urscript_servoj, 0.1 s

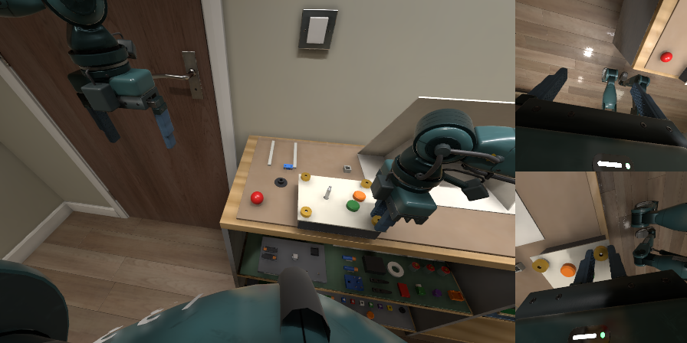R joints 91 55 -92 121 -90 89 -23, 383 -204 72, -1 0 -100, -100 1 1, 24. L joints -24 130 33 111 125 -80 38, 394 288 217, 0 0 -100, 0 -100 0, 110. Torso joints 307. Base. Camera 110 13 439, 71 12 -69, 16 -99 0
servoj([1.5884, 0.9530, -1.5981, 2.1115, -1.5632, 1.5588, -0.4059]) # right
rq_move(200) # right
servoj([-0.4139, 2.2728, 0.5762, 1.9441, 2.1841, -1.3944, 0.6625]) # left
rq_move(0) # left
set_torso([0.307])
set_base([0.000, 0.000, 0.0000])

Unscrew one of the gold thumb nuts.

servoj([1.6100, 0.9554, -1.6135, 2.1103, -1.5477, 1.5505, -0.8725]) # right
rq_move(213) # right
servoj([-0.4103, 2.2744, 0.5785, 1.9395, 2.1885, -1.4009, 0.6601]) # left
set_torso([0.304])
